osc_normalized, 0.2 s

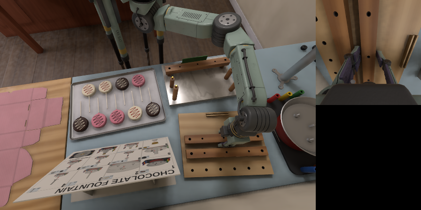R 853 -13 45, 0 0 -100, -87 50 0, 44. Base. Camera 832 -292 694, -36 18 -92, 52 85 -4

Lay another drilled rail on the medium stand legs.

[0.000, 0.000, 0.000, 0.000, 0.000, 0.000, 0.93, 0.000, 0.000, 0.000]
